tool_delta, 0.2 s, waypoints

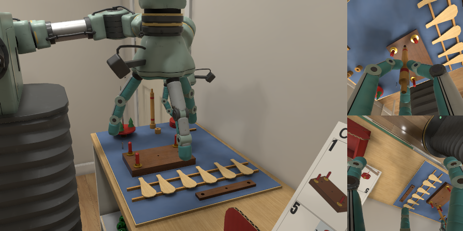R -16 177 442, 0 100 0, -39 0 92, 142, tips 0 -82 147, 71 41 147, -71 41 147. L 18 286 853, 0 100 0, 39 0 -92, 10, tips 0 12 146, 12 -6 146, -12 -7 146. Base. Camera 447, 0 32 95, 100 0 0

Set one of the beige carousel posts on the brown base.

R500500500 L500500505501500500490t500483490i478513484m522513484 B500500500
